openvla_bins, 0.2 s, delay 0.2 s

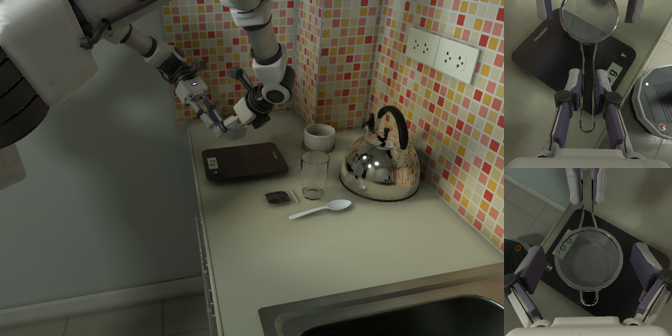R -51 -105 989, -49 35 80, 71 -38 60, 96. L -107 -130 1043, 56 81 -19, -72 36 -59, 17. Camera 537, -2 -86 -51

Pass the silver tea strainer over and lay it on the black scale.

129 127 125 128 128 128 254 128 128 128 128 128 128 1
